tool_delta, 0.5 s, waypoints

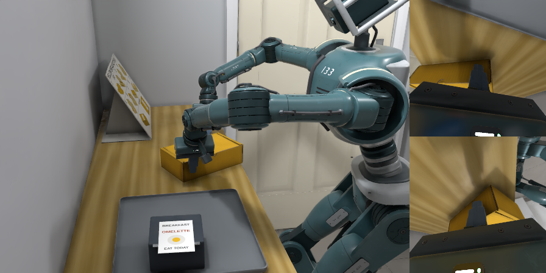R 2 572 1404, -3 90 -43, 100 1 -5, 0. L -44 574 1161, -8 92 39, -98 0 -18, 0. Base. Camera 1425, -1 38 93, 100 1 0

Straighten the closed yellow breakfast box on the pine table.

R499502501500500500501 L498502501499500499501 B500500500
